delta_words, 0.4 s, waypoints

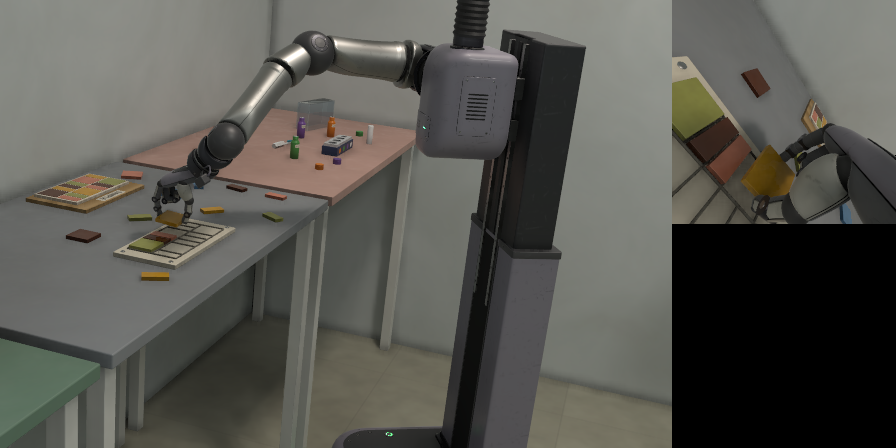R -275 558 1729, -4 99 13, -94 -8 32, 28, tips 13 12 104, 12 67 105, 5 37 53, -8 35 47. Base. Camera 605, 3 30 95, 100 -9 0

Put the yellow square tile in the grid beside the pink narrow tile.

R down 4 near 1 tipaway 0 close 15t500514498i501487498m500500500r500500500 B500500500
